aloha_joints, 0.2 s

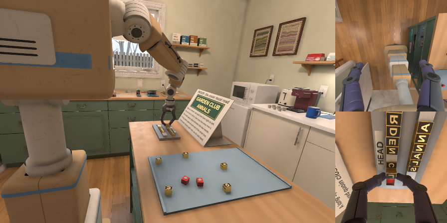R joints 45 49 -48 45 -62 -19 -22, 418 -530 45, 16 0 -99, 0 100 0, 18, tips 0 -18 145, 0 17 146. L joints 123 2 -105 79 -84 34 -105, 400 89 401, 0 0 -100, 0 -100 0, 126, tips 0 75 146, 0 -74 147. Torso joints 693. Base. Camera -535 -234 416, 92 -28 -27, -28 -96 6
[2.141, 0.029, -1.827, 1.371, -1.464, 0.601, -1.841, 1.00, 0.000, 0.075, 0.146, 0.000, -0.074, 0.147, 0.780, 0.854, -0.845, 0.777, -1.091, -0.329, -0.381, 0.15, 0.000, -0.018, 0.145, 0.000, 0.017, 0.146, 0.693, 0.000, 0.000, 0.000]

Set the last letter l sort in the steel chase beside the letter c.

[2.141, 0.029, -1.826, 1.371, -1.464, 0.601, -1.841, 1.00, 0.000, 0.075, 0.146, 0.000, -0.074, 0.147, 0.795, 0.840, -0.855, 0.734, -1.093, -0.320, -0.402, 0.02, 0.000, -0.005, 0.140, 0.000, -0.002, 0.138, 0.693, 0.000, 0.000, 0.000]
